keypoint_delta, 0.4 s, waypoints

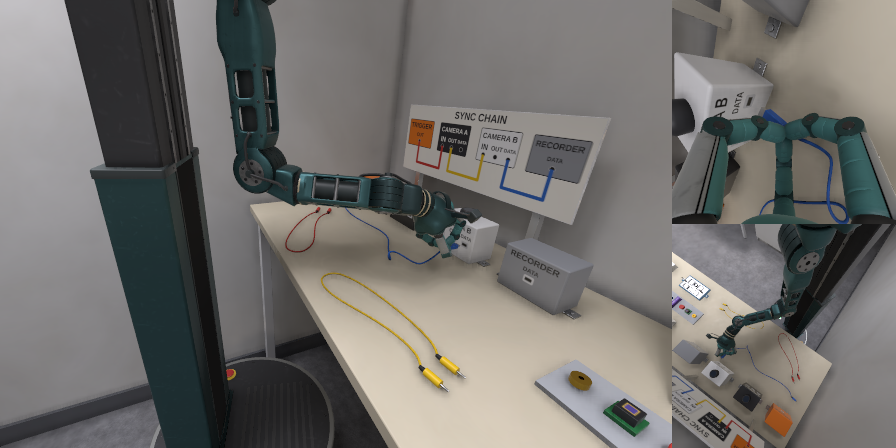R 280 325 658, 51 81 27, -78 57 -25, 2, tips 0 -7 134, 8 5 137, -10 6 137. Base. Camera 377, 2 38 92, 100 -4 0

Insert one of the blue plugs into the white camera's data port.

R510502506496503499504497501t500501499i493496494m506496495 B500500500
